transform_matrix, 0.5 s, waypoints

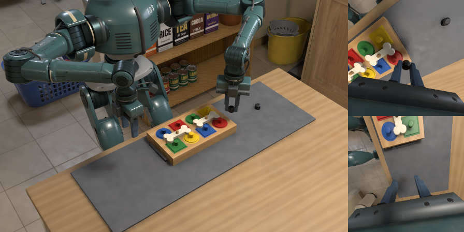R 441 -231 165, 0 0 -100, 100 2 0, 45. L 501 139 112, 0 0 -100, 69 72 0, 21. Base. Camera 1353 -683 1073, -63 43 -65, 57 82 -2
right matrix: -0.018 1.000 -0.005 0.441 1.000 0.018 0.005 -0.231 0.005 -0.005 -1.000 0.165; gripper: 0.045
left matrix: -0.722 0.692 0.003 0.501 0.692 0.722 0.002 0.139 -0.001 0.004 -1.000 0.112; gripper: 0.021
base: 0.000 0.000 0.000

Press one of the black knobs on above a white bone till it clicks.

right matrix: -0.017 1.000 -0.002 0.437 1.000 0.017 0.002 -0.314 0.002 -0.002 -1.000 0.149
left matrix: -0.770 0.638 0.000 0.449 0.638 0.770 0.001 0.072 0.001 0.000 -1.000 0.103; gripper: 0.012
